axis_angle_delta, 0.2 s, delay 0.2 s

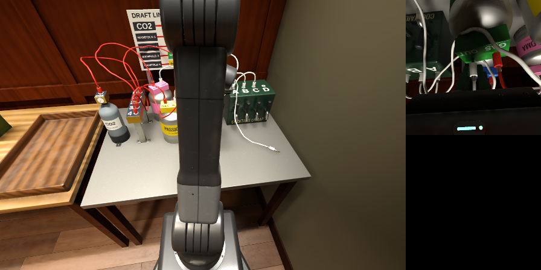R 630 -89 247, 67 6 -74, -10 100 0, 14. Base. Head -2 45. Camera -88 -4 697, 71 -3 -71, -4 -100 0

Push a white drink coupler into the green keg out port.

position: -0.1 0.0 -2.5; rotation: -0.04 1.00 -0.03 0.1; gripper: 0.0
base: 0.0 0.0 0.0
